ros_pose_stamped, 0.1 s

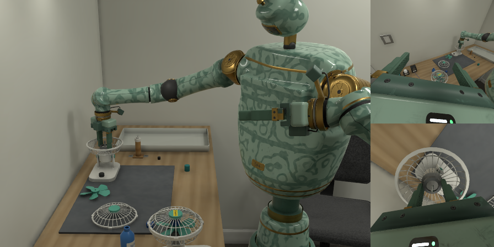R 421 -651 927, 0 0 -100, -35 94 0, 43. L 434 287 1307, 46 -87 -17, -88 -41 -24, 110. Camera 1042 944 1579, -51 -80 -31, -84 54 0
right_pose: {position: {x: 0.4214, y: -0.6515, z: 0.9270}, orientation: {x: -0.180, y: 0.984, z: 0.000, w: 0.001}}
right_gripper: {position: 0.0429}
left_pose: {position: {x: 0.4342, y: 0.2865, z: 1.3066}, orientation: {x: 0.601, y: -0.474, z: 0.587, w: 0.263}}
left_gripper: {position: 0.1100}

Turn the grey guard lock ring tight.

right_pose: {position: {x: 0.4209, y: -0.6514, z: 0.9248}, orientation: {x: 0.079, y: 0.997, z: 0.002, w: -0.003}}
right_gripper: {position: 0.0375}
left_pose: {position: {x: 0.4345, y: 0.2863, z: 1.3066}, orientation: {x: 0.602, y: -0.473, z: 0.587, w: 0.263}}
